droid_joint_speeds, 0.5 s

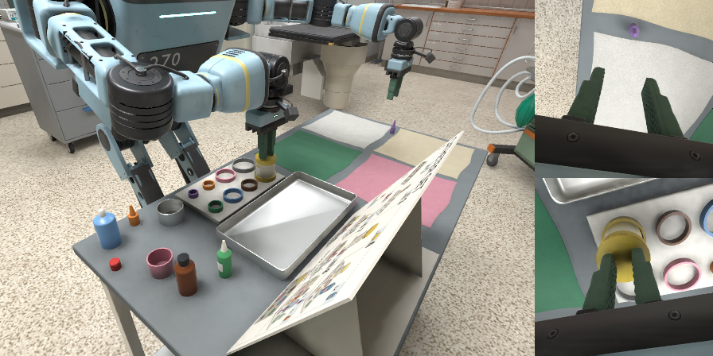R joints 99 12 -89 104 74 -92 93, 396 16 89, 0 -1 -100, -1 -100 1, 18. L joints 107 69 -86 70 89 -84 1, 514 576 136, 0 0 -100, -1 -100 0, 40. Torso joints 412. Base. Camera 837 -552 472, -51 67 -54, 78 62 3

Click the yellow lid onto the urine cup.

[-0.04, -0.01, -0.03, -0.05, -0.05, 0.04, -0.03, 0.84, 0.00, -0.01, 0.00, -0.02, 0.00, 0.00, -0.01, 0.64, -0.001, 0.000, 0.000, 0.000]
